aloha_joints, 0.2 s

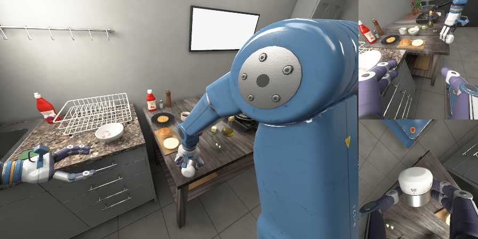R joints 160 -3 123 -3 -33 -46, 462 -234 74, 6 -7 -100, 65 76 -1, 55, tips 0 -40 145, 12 33 147, -12 32 146. L joints 156 27 107 50 -51 -41, 561 146 200, 27 -84 -47, -96 -22 -16, 90, tips 0 57 146, 12 -50 147, -12 -50 147. Torso joints 642. Camera 158 -39 574, 75 -36 -55, -42 -91 1
[2.715, 0.479, 1.873, 0.881, -0.899, -0.724, 0.72, 0.000, 0.057, 0.146, 0.012, -0.050, 0.147, -0.012, -0.050, 0.147, 2.800, -0.044, 2.141, -0.057, -0.579, -0.803, 0.44, 0.000, -0.040, 0.145, 0.012, 0.033, 0.147, -0.012, 0.032, 0.146, 0.642]

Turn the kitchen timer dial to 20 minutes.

[2.705, 0.391, 1.843, 0.875, -0.926, -0.661, 0.64, 0.000, 0.049, 0.146, 0.012, -0.047, 0.147, -0.012, -0.047, 0.147, 2.771, -0.045, 2.050, 0.111, -0.683, -0.810, 0.32, 0.000, -0.023, 0.142, 0.012, 0.016, 0.144, -0.012, 0.017, 0.143, 0.642]
